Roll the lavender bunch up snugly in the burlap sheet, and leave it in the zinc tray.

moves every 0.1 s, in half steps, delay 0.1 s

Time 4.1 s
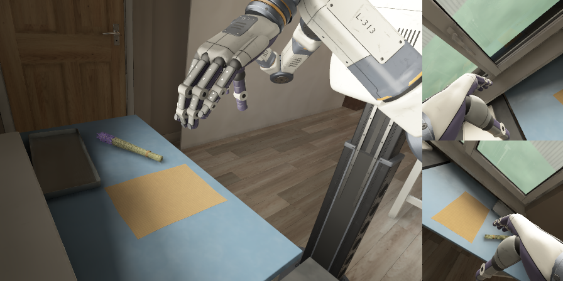C527 R510567477500600500421500438096t515488623i521606624m504606625r487607622l472604602e581555543 L505535350500600500579500562096t515512623i521394624m504394625r487393622l472396602e590529338

hold
B500497500
B500488500
B500476500
B500464500
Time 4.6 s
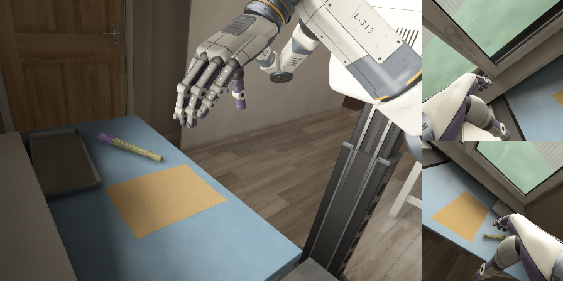C527 R508567479500600500421500438096t515488623i521606624m504606625r487607622l472604602e579555547 L503535352500600501579500562096t515512623i521394624m504394625r487393622l472396602e588529342

B500453499
B500444499
B500438499
B500433499
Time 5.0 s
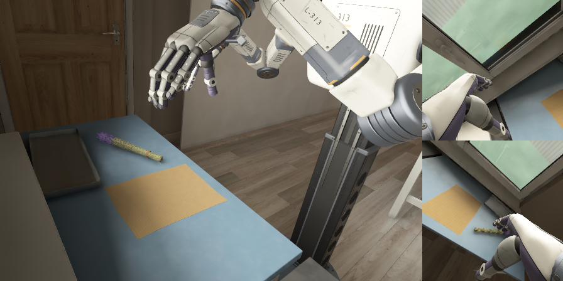C527 R494567497500600500421500438096t515488623i521606624m504606625r487607622l472604602e566555564 L488535371500600500579500562096t515512623i521394624m504394625r487393622l472396602e574529359

B500431499
B500431500
B501433500
B501438499
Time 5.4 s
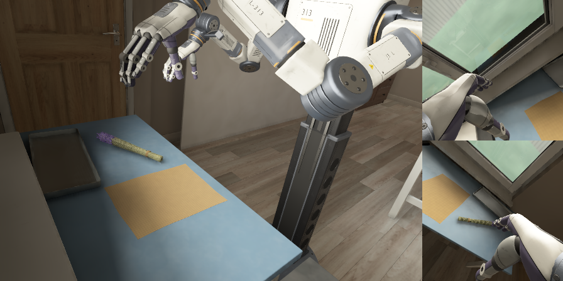C527 R476568520500600500421500439096t515488623i521606624m504606625r487607622l472604602e548555586 L470535393500600500579500562096t515512623i521394624m504394625r487393622l472396602e556529381

B500445499
B500454499
B500464500
B500476500
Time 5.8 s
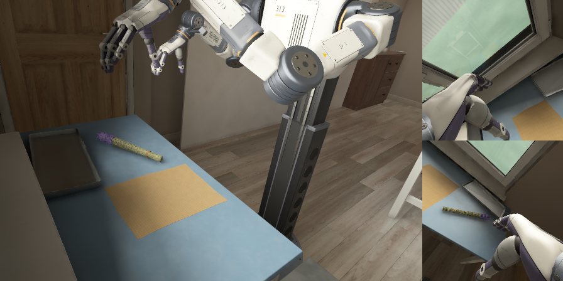C527 R464568536500600500421500439096t515488623i521606624m504606625r487607622l472604602e536555602 L458535410500600500579500561096t515512623i521394624m504394625r487393622l472396602e544529397

B500488500
hold
hold
hold
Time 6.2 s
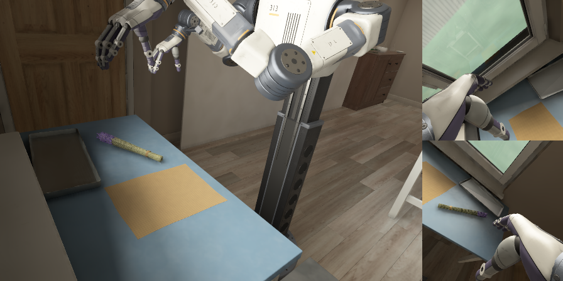C527 R462567538500600500421500439096t515488623i521606624m504606625r487607622l472604602e534555604 L456535411500600500579500561096t515512623i521394624m504394625r487393622l472396602e542529400

hold
hold
hold
hold
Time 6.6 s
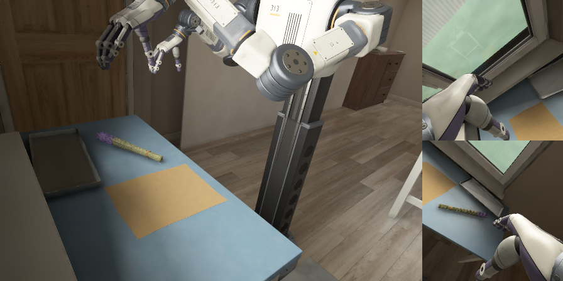C527 R462568538500600500421500439096t515488623i521606624m504606625r487607622l472604602e534555604 L456535412500600500579500561096t515512623i521394624m504394625r487393622l472396602e542529400

hold
R493504490500498500500t500508501i500493501m500492500r500492500l500494503 L513508496t500492501i500507501m500508500r500508500l500506503e513500485
R480512480500494500500t500512501i500488501m500488500r500488500l500491505 L526518495500502500500t500489501i500512501m500512500r500512500l500509505e529500466
R465520461500490500500t500514501i500486501m500488500r500488500 L547534488500504500500t500486501i500514501m500512500r500512500e553500443
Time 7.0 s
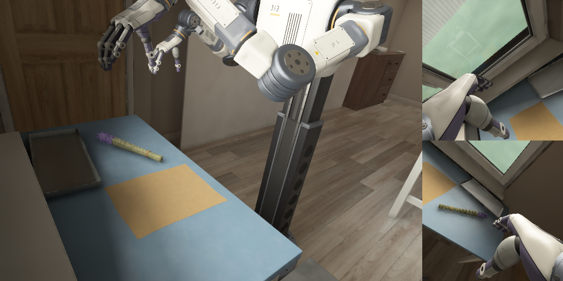C527 R461569537500600500422500437088t515496624i521598626m504599625r488599622l472599605e532555604 L459536411500600500579500561088t515505624i521402626m504401625r488401622l472401605e544529397

R456528443500486500500t500512500i500489500m500488500r500488500l501494503 L564546483500506500500t500488500i500511500m500512500r500512500l501506503e572500430
R450534429500482500500t500504500i500499500m500499500r500494500l501494502 L581558477500506500500t500488500i500511500m500512500r500512500l501509503e587518432
R452540419500478500500t501516500i500493500m500495500r500494500l500493502 L588562476501508499500t500488500i500510500m500512500r500512500l501511502
R453542414499478501500t500504500i500499500m500499500l500496501 L591564476501508499500t500496500i500501500m500501500r500505500
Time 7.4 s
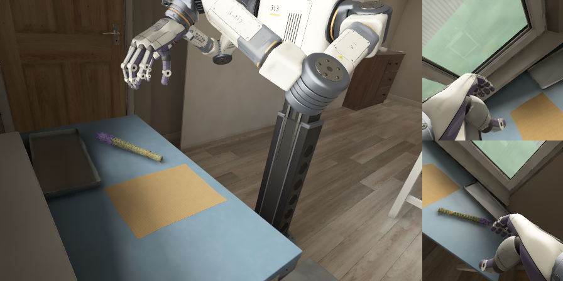C527 R450576521501600500431501427061t516512625i521587626m504589625r488587622l473586610e515554602 L475548406500600500582500557055t515488625i521418626m504418625r488418622l473415610e560532384

R457542413499478501500t500516499i500492500m500494500 L588562479501508499500t501485498i500506499m500503499r500505500l499506499
R459542412499478501500t499495500i500499500m500497500l500499500 L589562477500508500500t500498500i500502500m500502500
R460542410499478501500e430518440 L591562476500508500500t501486498i500510499m500507499
R460542410499478501500l499504499e440526430 L589562474500508500500t499504500i500501500m500503500
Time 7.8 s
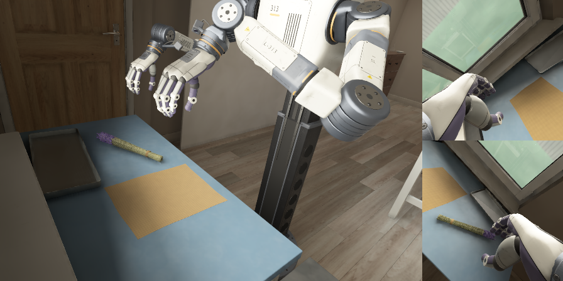C527 R443584507500600500441501419059t515511625i521584626m504586625r488586622l474582611e499555593 L491559402500600500585501553044t516480624i521422625m504420625r488421622l472419609e580541378

R462544409499478501500e446530421 L589564477501508499500e616526487
R462542415500478500500e452526422 L589564477501508499500t499507501
R466536425499480501500l500500499 L588562479500508500500
R474526442499486501500l500500499 L592564477500506500500
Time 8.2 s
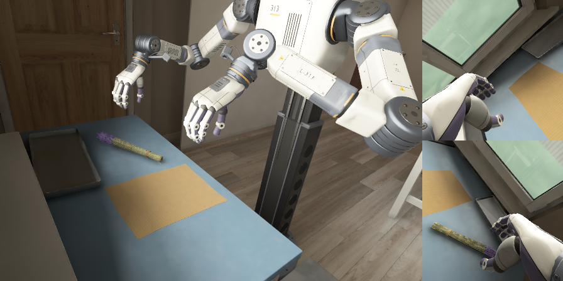C527 R435593488500600500455500410062t514508625i521585626m504586625r488586622l474583611e489560578 L511573397500600500588500548048t515484624i521422625m504422625r488421622l472419609e604544376

R485518462499490501500l500500499 L592564477500506500500
R493510482l499505498 L592564477500508500500
L589562477500508500500
L585560479501508499500
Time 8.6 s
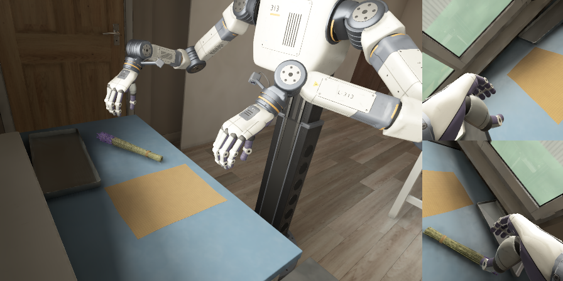C527 R433594484500600500458500409062t514508625i521585626m504586625r488586622l474583611e487562573 L526584393500600500590500544048t515484624i521422625m504422625r488421622l472419609e628539376

L575554480501506499500
L558542485500504500500
L541528491500502500500
L520514495500502500500
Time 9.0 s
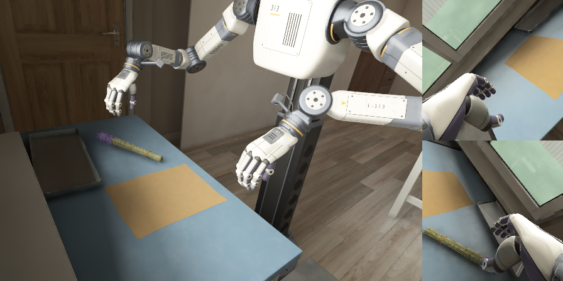C527 R433594485500600500458500409062t514508625i521585626m504586625r488586622l474584611e487562573 L539593390500600500591500541048t515484624i521422625m504422625r488421622l472419609e641530378

hold
hold
hold
L500500500
R500508500e499510499 L500510500e499508499
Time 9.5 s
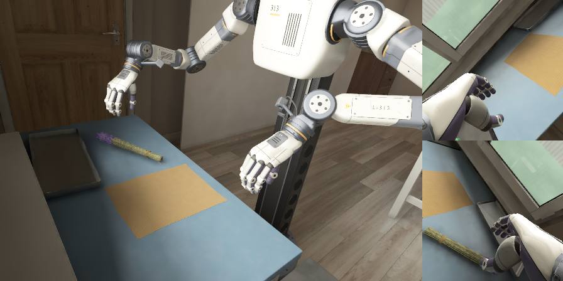C527 R433594485500600500458500409062t514508625i521585626m504586625r488586622l474584611e487562573 L540593390500600500592500540048t515484624i521422625m504422625r488421622l472419609e641530378

R500526500e499526499 L500526500e499524499
R500544500e500542497 L500544500e500540500
R499556499e503548497 L500554500e499550501
R499556499e501548499 L500556500e499550501
